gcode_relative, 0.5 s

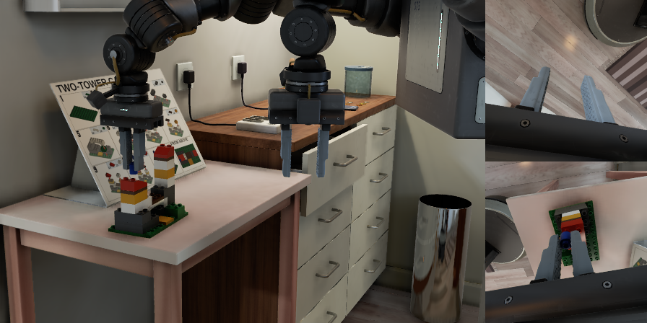R 662 -50 144, 0 0 -100, 91 -42 0, 14. L 369 192 197, 0 0 -100, -100 2 0, 41. Base. Camera 500 1151 441, -4 -97 -24, -100 4 1

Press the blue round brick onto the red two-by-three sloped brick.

T1 G91 G1 X1.0 Y0.2 Z-4.1 A-0.1 B-0.1 C0.4 S0.3
